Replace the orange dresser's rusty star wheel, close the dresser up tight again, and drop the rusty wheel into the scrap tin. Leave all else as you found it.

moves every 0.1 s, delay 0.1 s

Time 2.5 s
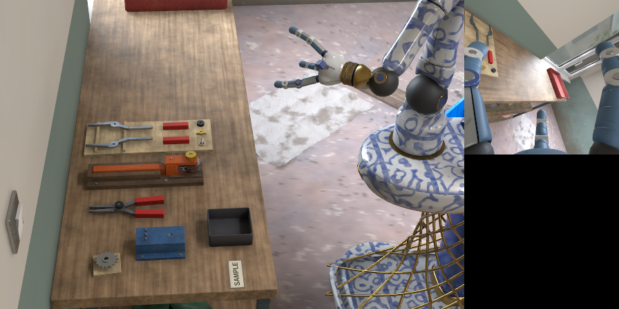C539 R545766676414506551544459580142t500418647i571541647m429541647e647713689

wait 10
R499500500t500506500i495497500m505497500
R498501499t500512500i490494500m510494500
R498501499t500511500i490494500m510494500
Rt500509499i491495499m509495499
Rt500506500i491495500m509495500
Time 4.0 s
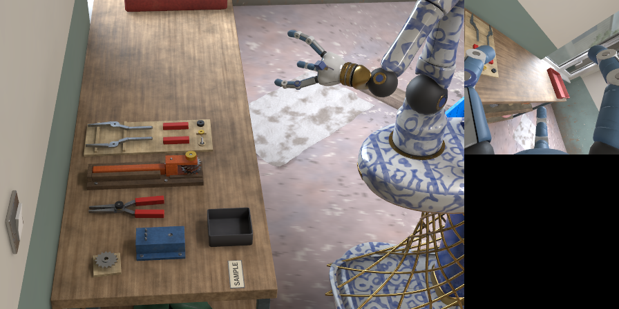C539 R545767676414506551544459580124t500430647i560535647m439535647e646713688

Rt500505500i490495500m510495500
Rt500506500i490494500m510494500
Rt500507500i490494500m510494500 B501501500
Rt500508500i490494500m510494500 B505506500
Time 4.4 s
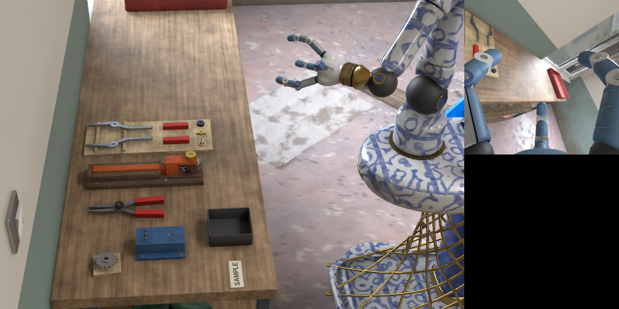C539 R545766676414506551544459580102t500437647i549529647m451529647e646713688

Rt500508500i490494499m510494499 B511515500
Rt500508500i490494495m510494495 B517524500
Rt500508500i490494491m510494491 B523532499
Rt500508500i489494487m511494487 B528538499
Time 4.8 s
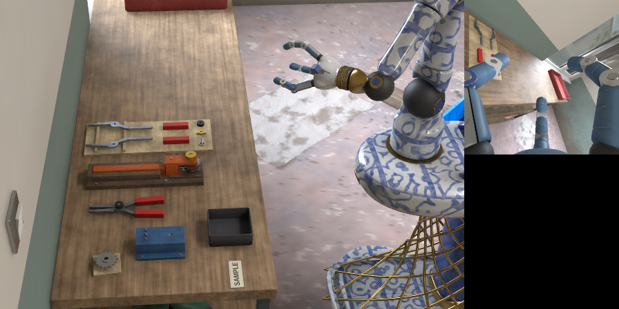C539 R540766668414506551544459580075t500447647i536521644m463521644e640713678

Rt500510497i491495490m509495490 B532544500
Rt500512492i496498494m504498494 B535549500
Rt500512489i498499498m502499498 B538552499
Rt500512489 B539553499
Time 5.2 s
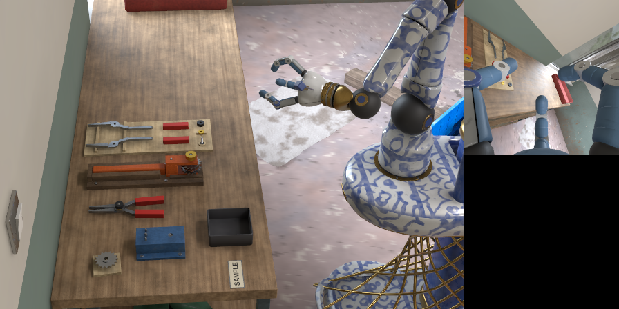C539 R527766647414506551544459580052t500461642i527516632m473516632e626713656

Rt500511497i492495497m508496497 B539553499
Rt500496504i499500500m501500500 B538552500
Rt500497502m499500501 B536549500
Rt500501496i499500500m500499500 B533545499
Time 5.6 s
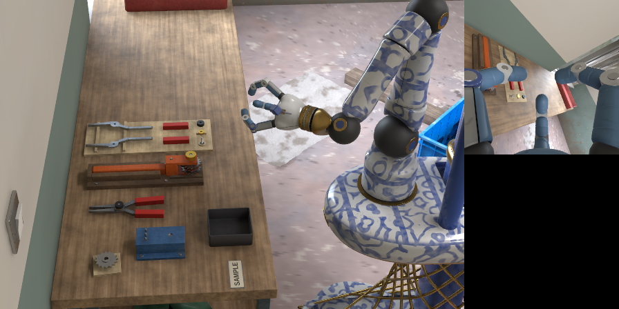C539 R512767623414506551544459580042t500467638i523514631m477514631e612713631

Rt500512492i488493493m512493493 B529540499
Rt500502497i502500501m499501501 B524533500
Rt500499499i505502502 B518525500
Rm492504504 B512516500
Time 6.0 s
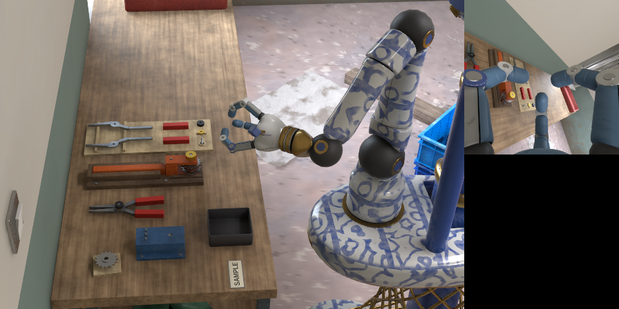C539 R501767605414506551545459579033t500473632i520512630m480512630e602713616

Rm496502501 B506508500
hold
hold
hold
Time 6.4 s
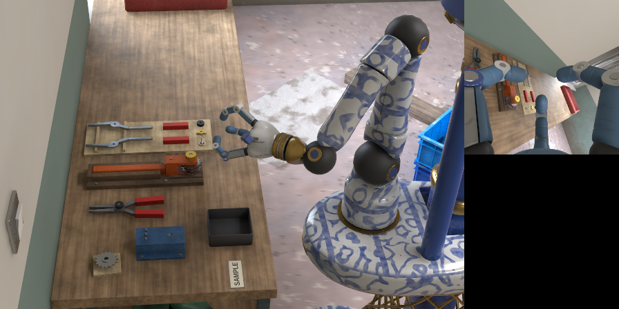C539 R499766602414506551545459580044t500470633i526515632m474515633e601713614

hold
hold
R499499500499500500500
R497499500497499502500
R494497501493498505500
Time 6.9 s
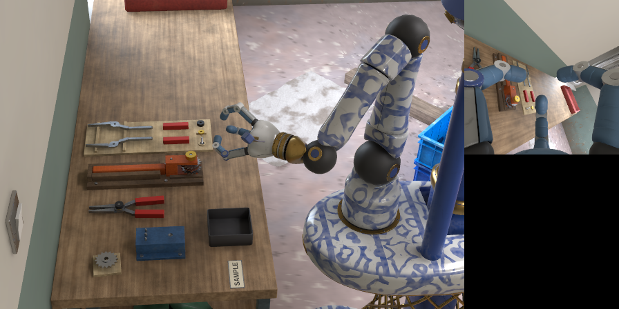C539 R499766602414506551545460580044t500470633i526515632m474515633e601713614

R491495502488497507500
R487494502484495509500
R485493502480494511500
R483491503477493512500
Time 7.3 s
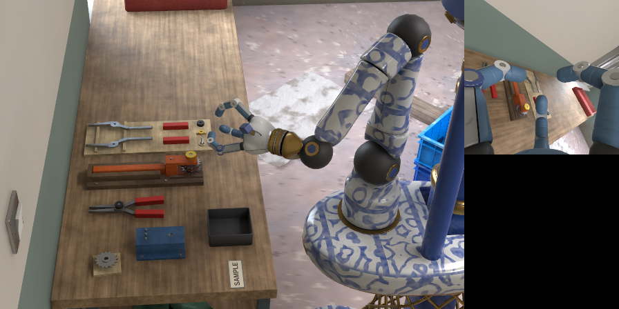C539 R494764603411505545543482588044t500470633i526515632m474515633e602713615

R482490505473492512500
R483491507470492512500
R484491508468491511500
R485493509466490509500
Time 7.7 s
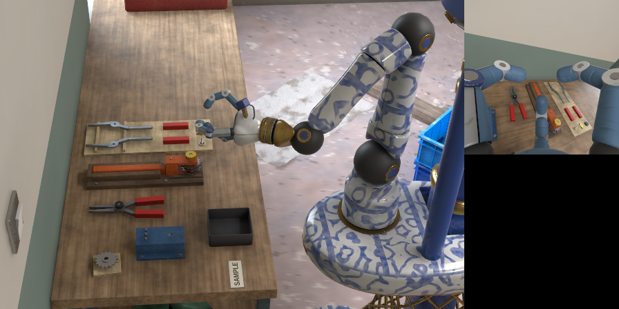C539 R486760605405503532532528591044t500470633i526515632m474515633e606714619

R488495512465491507500e513503508
R491498515465492505500e514503506
R494502517465493501500e514504507
R497508518466494497500e514504507
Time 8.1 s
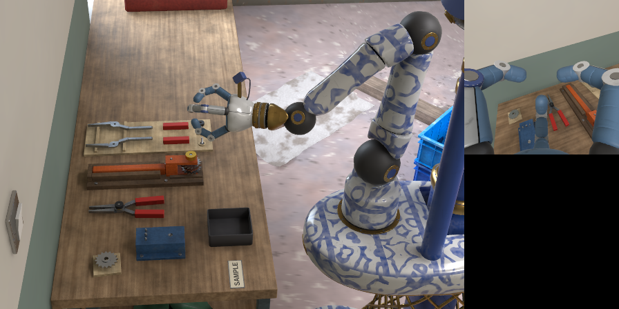C539 R481759610402506517516573567044t500470633i526515632m474515633e611716622

R500514519470495493500e513504504
R503524520477495487500e510503500
R507534522488496480500e506500493
R512542525501497474500e501498488
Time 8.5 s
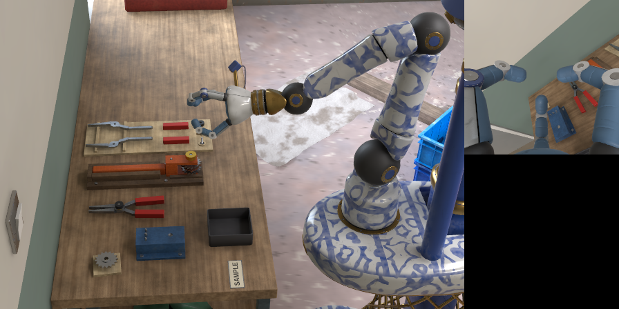C539 R482768619403524504524591535044t500470633i526515632m474515633e616716622

R516544530511498472500
R520542534517499472500
R522535535518499474500e490496484
R521527534517500478500e490497490
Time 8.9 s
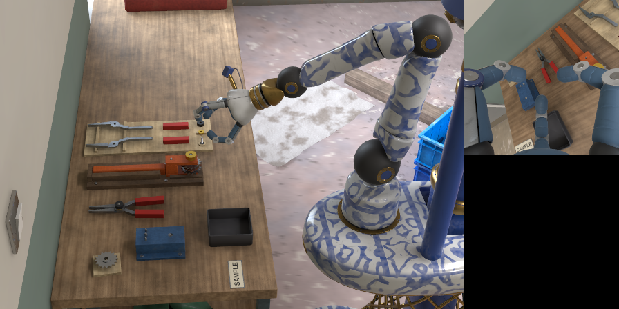C539 R490787632420560509556567549044t500470633i526515632m474515633e613715616

R519519532515501482500e491497492
R515512523511501486500
R509506513506501492500
R503503505503501497500
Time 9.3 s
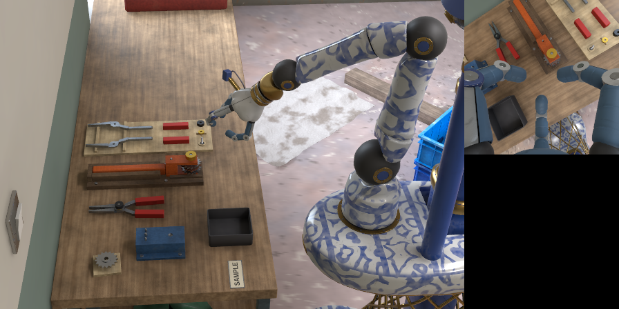C539 R499795645437575522570542558044t500470633i526515632m474515633e610714614

hold
hold
R500499500
hold
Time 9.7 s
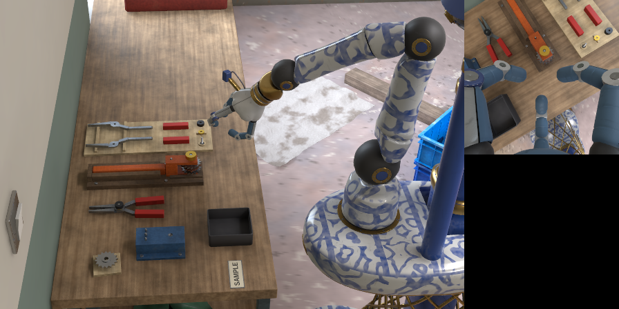C539 R499796645439575524571540558044t500470633i526515632m474515633e610714613

R497503501496503498500
R493507502492507496500
R487512505487513493500
R482517507483520489500
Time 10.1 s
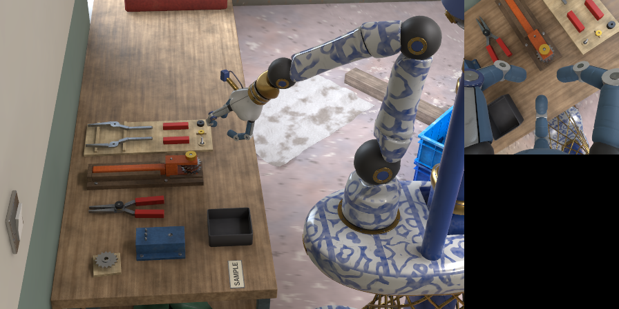C539 R497798646443580522577541549044t500470633i526515632m474515633e602713614

R478521509480525487500
R476524509480528485500
R475525510481531484500
R475525510483532483500
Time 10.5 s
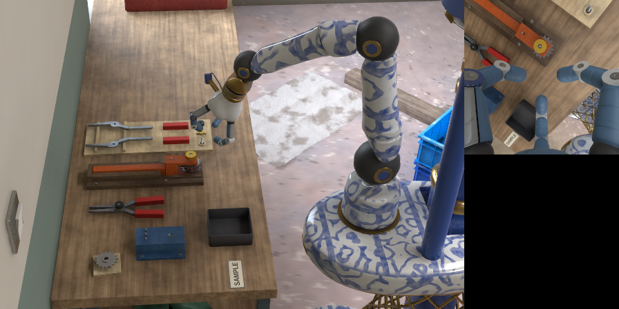C539 R489808650469594513595531503044t500470633i526515632m474515633e571716611

R477523509487529484500
R480520508491526485500
R486515507494520488500
R490510504497513492500e471520499
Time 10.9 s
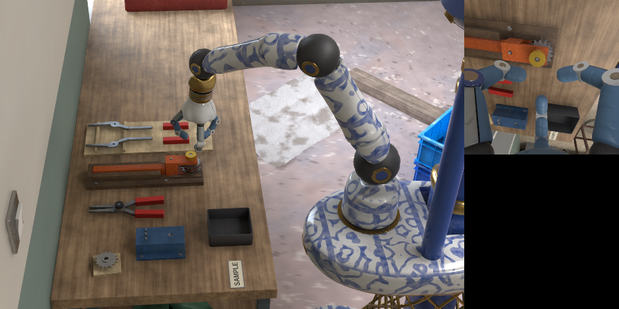C539 R480818654495600502591505459044t500470633i526515632m474515633e546728612

R495505502499507496500e485512497
Re495504498
hold
hold
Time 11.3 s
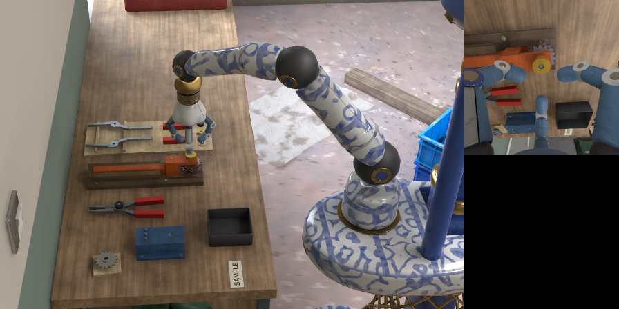C539 R478820655501600500587499450044t500470633i526515632m474515633e541731611

R500506501e497503497
R500513502499500501500e493506495
R499518502e491507496
R500521502e492507499
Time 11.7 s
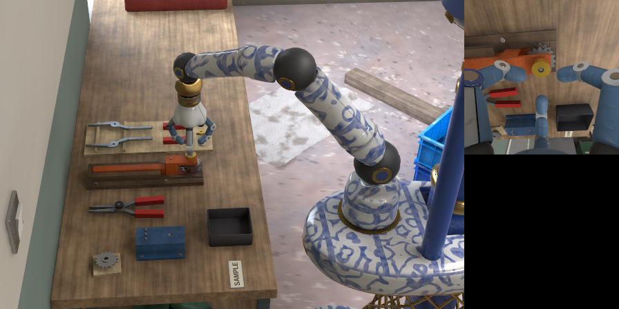C539 R478824655500600499587500450044t500470633i526515632m474515633e539733610

R500519501
R500514500i498499500m502499500
R500507499t500506500i493496500m507496500
R500503499t500509500i490494500m510494500
